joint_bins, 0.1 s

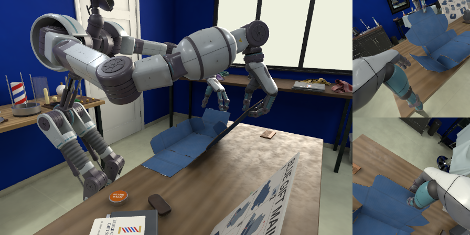R joints 101 29 -56 71 57 -101 50, 885 -200 225, -38 14 -91, 87 -30 -41, 5, tips 21 46 154, 30 70 155, 6 73 154. L joints 102 64 -89 109 86 -39 12, 700 210 101, -9 -23 -97, -83 56 -6, 119, tips 21 14 152, 30 -130 153, 6 -130 154. Torso joints 440. Base. Camera 853 -1024 461, -27 90 -33, 96 29 1

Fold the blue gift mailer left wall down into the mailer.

128 128 128 128 128 128 128 0 128 129 128 128 127 128 128 127 128 128 128 128 128 128 128 128 254 128 128 128 128 128 128 128 128 128 128 128 128 128
